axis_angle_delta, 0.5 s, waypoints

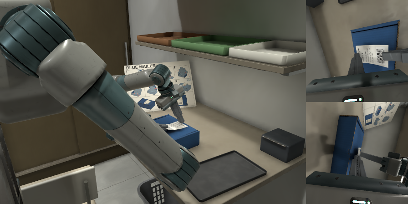R 532 90 91, 92 22 -31, 30 8 95, 0. L 632 106 94, 42 3 -91, -90 -6 -42, 0. Base. Camera 41 -753 581, 43 83 -35, 88 -48 -5

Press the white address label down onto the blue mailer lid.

right position: 0.0 0.0 0.0; rotation: 0.10 0.10 -0.99 0.4; gripper: 0.0
left position: -0.1 -0.4 -1.3; rotation: -0.77 0.60 -0.21 0.4
base: 0.0 0.0 0.0
